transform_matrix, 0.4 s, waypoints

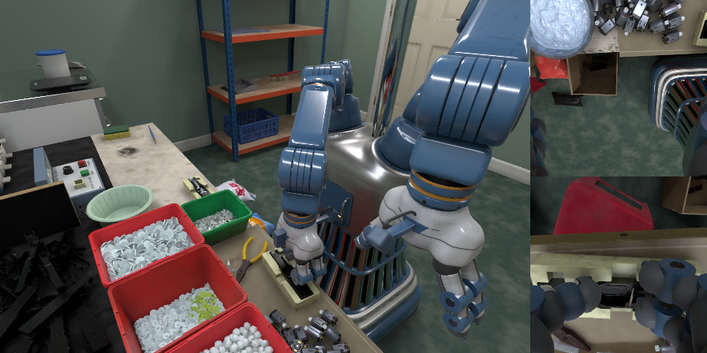R 506 234 43, -2 -2 -100, 11 99 -2, 24, tips 0 -24 107, 16 22 110, -16 23 109. L 500 440 209, 0 0 -100, 0 -100 0, 115, tips 0 72 116, 15 -71 117, -15 -71 117. Camera 795 560 510, -47 -71 -52, -83 55 -1
right matrix: -0.993 0.114 -0.018 0.506 0.115 0.993 -0.022 0.234 0.015 -0.024 -1.000 0.043; gripper: 0.024; thumb: 0.000 -0.024 0.107; index: 0.016 0.022 0.110; middle: -0.016 0.023 0.109
left matrix: 1.000 0.000 -0.001 0.500 0.000 -1.000 0.000 0.440 -0.001 0.000 -1.000 0.209; gripper: 0.115; thumb: 0.000 0.072 0.116; index: 0.015 -0.071 0.117; middle: -0.015 -0.071 0.117

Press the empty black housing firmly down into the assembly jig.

right matrix: -0.993 0.120 -0.014 0.507 0.121 0.993 -0.016 0.235 0.012 -0.018 -1.000 0.043; thumb: 0.000 -0.023 0.107; index: 0.016 0.023 0.110; middle: -0.015 0.022 0.109
